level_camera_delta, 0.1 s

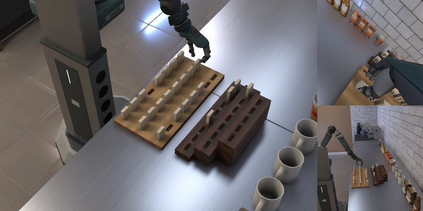R 125 1151 1222, 2 100 3, 81 0 -59, 27, tips 15 26 124, 24 68 125, 6 67 125. Base. Camera 2099, -2 76 65, 100 2 0

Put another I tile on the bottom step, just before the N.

R499511499500500500492t500505500i500496500m500496500 B500500500
